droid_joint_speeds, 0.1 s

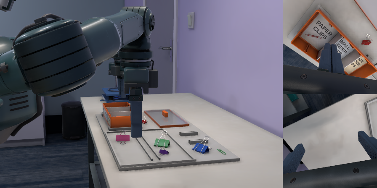R joints 108 40 -88 111 -71 98 -107, 393 -136 958, 0 0 -100, 0 100 0, 110. L joints 115 91 -101 100 92 -103 -129, 356 510 902, 0 0 -100, 67 -75 0, 1. Torso joints 264. Base. Camera 377 -887 1157, 4 98 -18, 100 -4 0

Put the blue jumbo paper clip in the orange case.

[0.00, 0.00, 0.00, 0.00, 0.00, 0.00, 0.00, 0.00, -0.24, 0.09, -0.13, -0.02, -0.09, 0.37, -0.12, 0.98, 0.000, 0.000, 0.000, 0.00]
